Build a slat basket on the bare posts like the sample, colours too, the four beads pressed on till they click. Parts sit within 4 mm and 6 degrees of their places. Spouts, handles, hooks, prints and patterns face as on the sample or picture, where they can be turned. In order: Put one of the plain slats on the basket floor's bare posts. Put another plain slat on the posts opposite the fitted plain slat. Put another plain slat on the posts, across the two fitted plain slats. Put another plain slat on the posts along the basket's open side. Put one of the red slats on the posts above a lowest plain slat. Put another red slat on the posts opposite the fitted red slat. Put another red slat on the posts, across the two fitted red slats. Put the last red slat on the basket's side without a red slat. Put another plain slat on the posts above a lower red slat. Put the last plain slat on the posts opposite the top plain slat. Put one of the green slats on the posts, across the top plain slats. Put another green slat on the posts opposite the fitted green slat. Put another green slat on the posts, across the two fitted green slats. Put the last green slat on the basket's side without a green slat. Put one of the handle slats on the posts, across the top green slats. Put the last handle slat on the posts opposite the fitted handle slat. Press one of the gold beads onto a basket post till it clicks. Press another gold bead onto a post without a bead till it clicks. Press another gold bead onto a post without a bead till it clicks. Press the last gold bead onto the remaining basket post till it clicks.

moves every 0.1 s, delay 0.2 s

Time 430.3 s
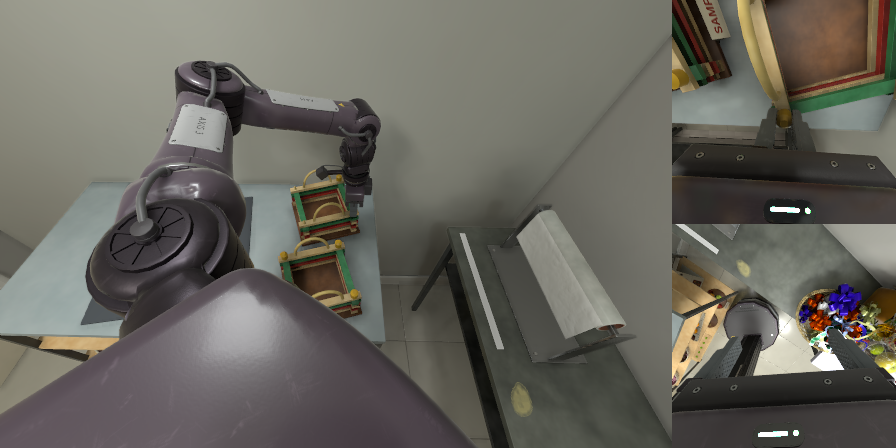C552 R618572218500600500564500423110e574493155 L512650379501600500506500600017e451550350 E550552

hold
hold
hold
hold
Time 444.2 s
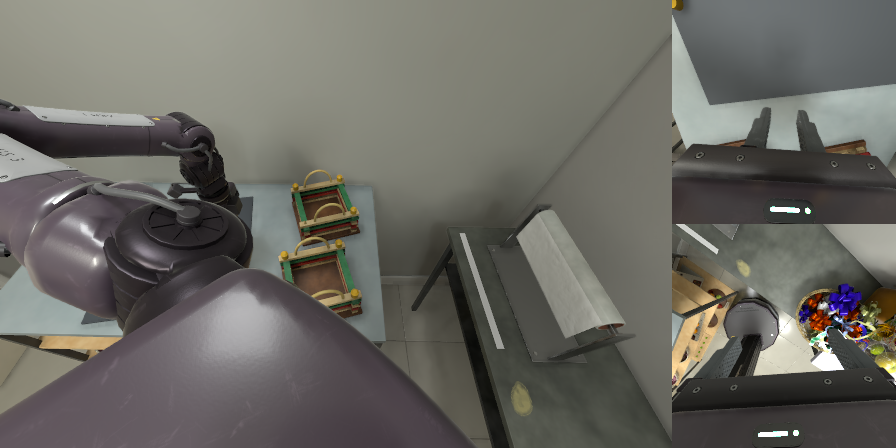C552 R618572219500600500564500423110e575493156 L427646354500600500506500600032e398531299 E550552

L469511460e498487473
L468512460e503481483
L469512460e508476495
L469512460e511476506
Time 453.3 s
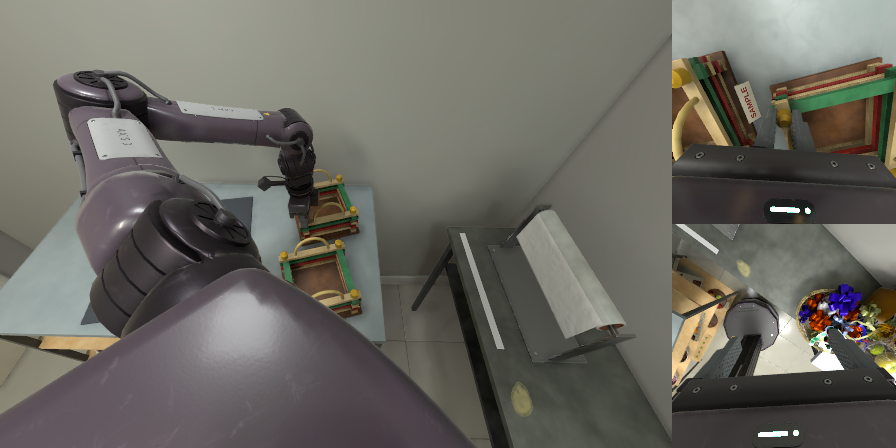C552 R618572218500600500564500423110e575493155 L477651369500600500506500600017e421548336 E550552

hold
hold
hold
L499497498
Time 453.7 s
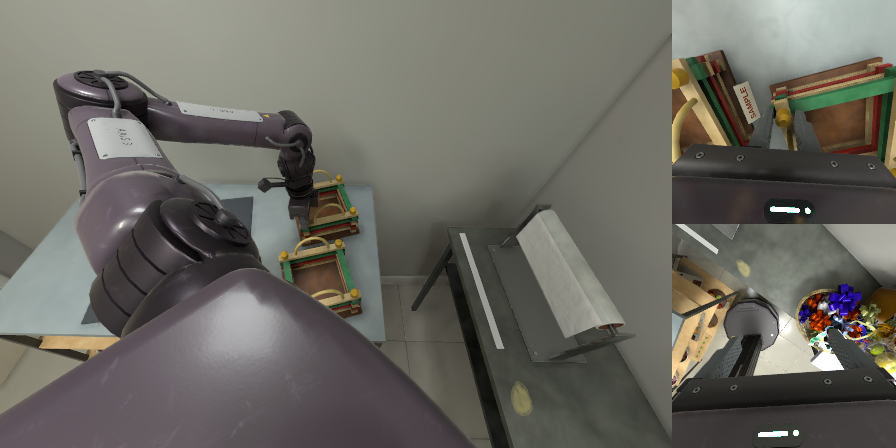C552 R618572219500600500564500423110e575493156 L478651370501600500506500600032e421548336 E550552

L499488498
L499477498
L497464498
L491456498
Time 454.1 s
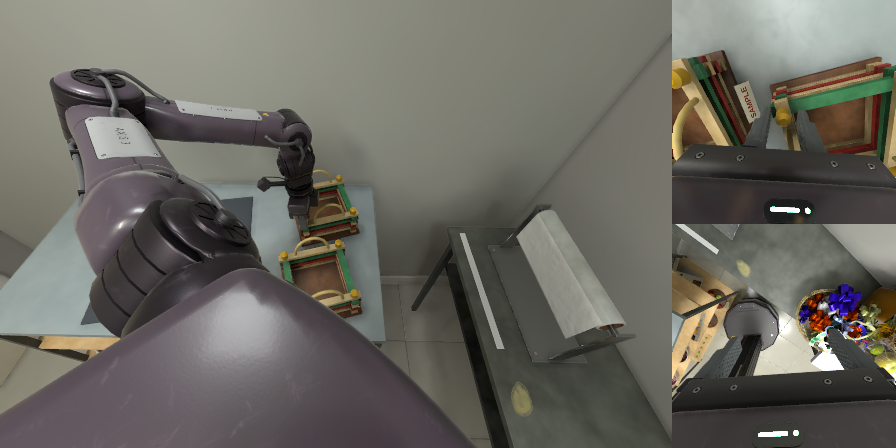C552 R618572218500600500564500423110e575493155 L477648370501600500506500600032e419545335 E550552

L472469496e484476481
L453488494e482470474
L445498493
L444500493500500500540
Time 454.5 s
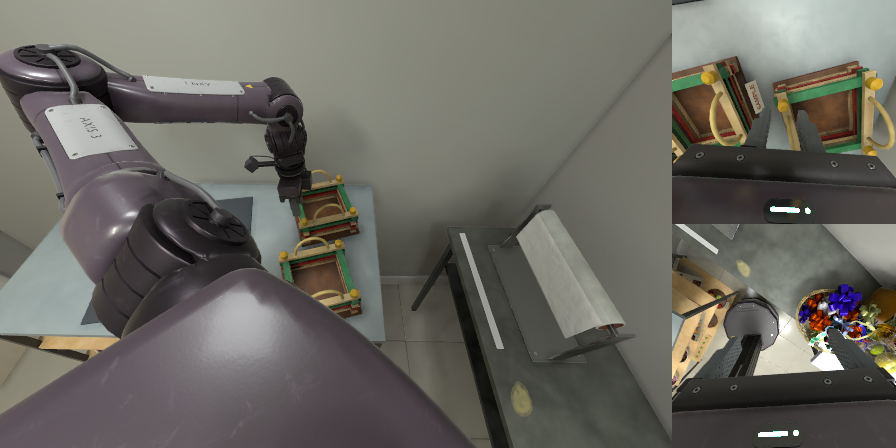C552 R618572218500600500564500423110e575494155 L469634369501600500506500600032e412534326 E550552

L448500494500500500540
L454502494500500500540
L467505496500500500540
L481506497500500500540
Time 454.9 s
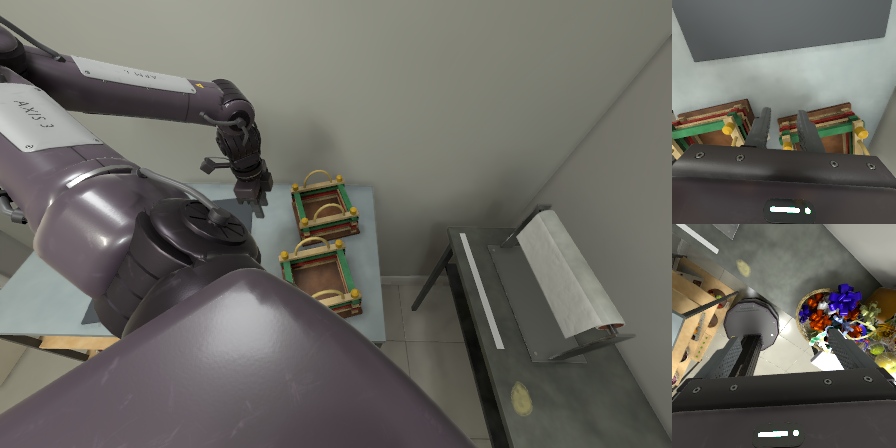C552 R618572219500600500564500423110e575493156 L445634366501600500506500600032e409522315 E550552

L491503498500500501540
L498501499500500501540
L500500499500500500537
L500499498
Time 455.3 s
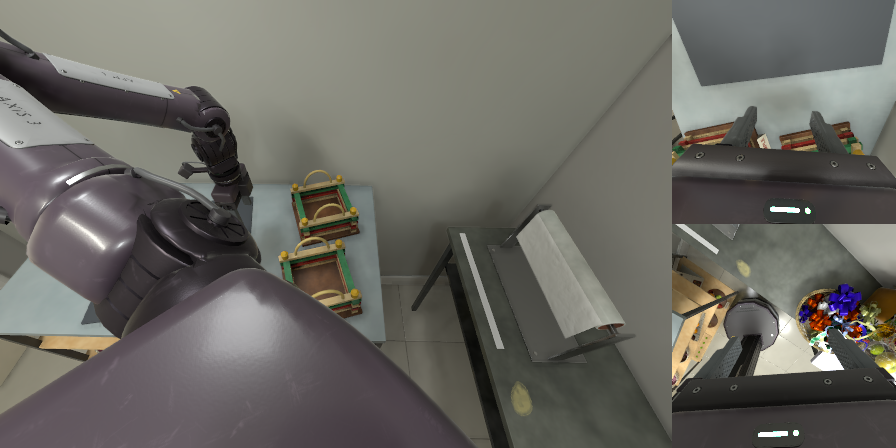C552 R618572219500600500564500423110e575493156 L438636366500600500506500600072e408521313 E550552

hold
hold
L500499499
hold
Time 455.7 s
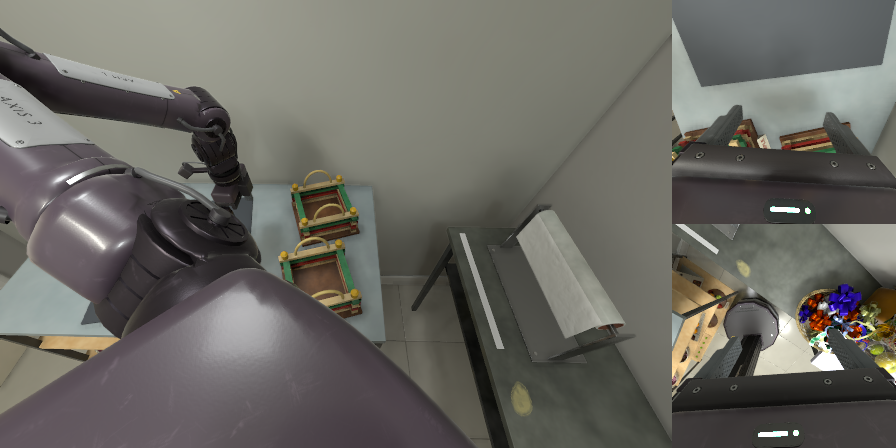C552 R618572219500600500564500423110e575493156 L438636366501600500506500600109e408521313 E550552

hold
hold
hold
hold
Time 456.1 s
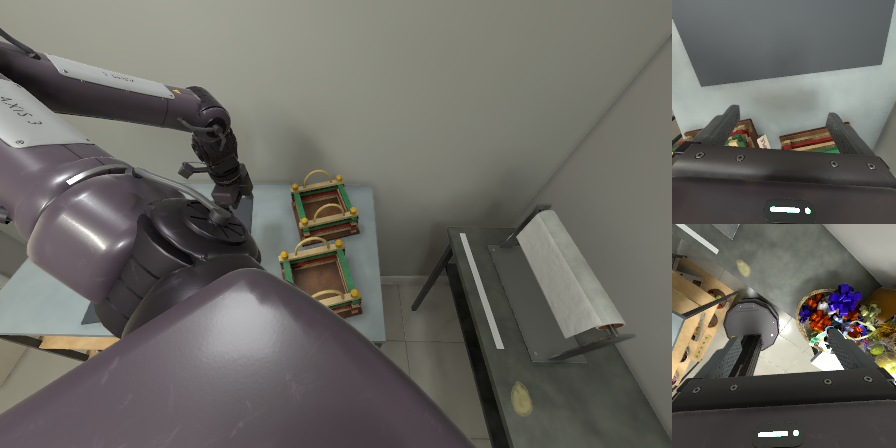C552 R618572219500600500564500423110e575493156 L438636366501600500506500600109e408521313 E550552

hold
hold
hold
hold
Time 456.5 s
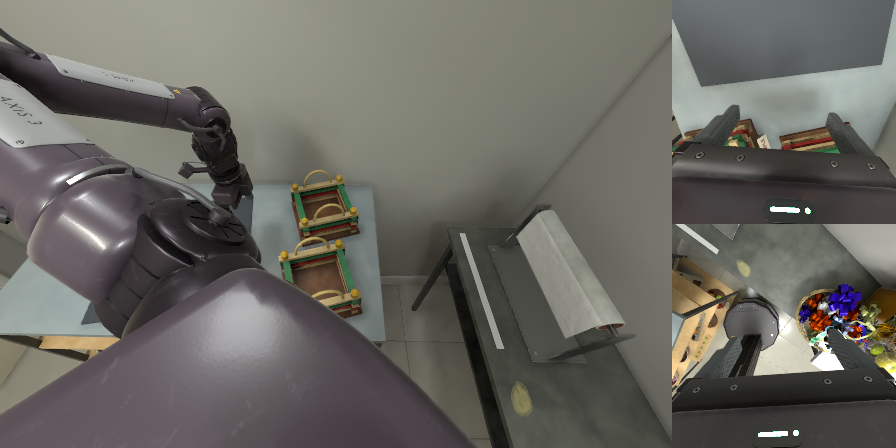C552 R618572219500600500564500423110e575493156 L438636366501600500506500600109e408521313 E550552

done
